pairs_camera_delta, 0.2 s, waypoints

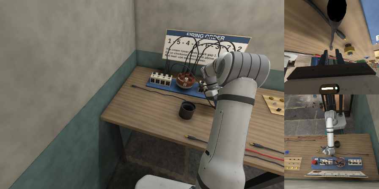R 450 78 714, 36 93 9, 85 -36 39, 25. Base. Camera 599, 0 -73 -68

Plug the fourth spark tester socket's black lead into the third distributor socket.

position x=+17 y=+38 z=-9 rotation rx=-2.0 ry=+2.8 rz=+0.6 | base forward=+0 left=+0 turn_left=+0.0
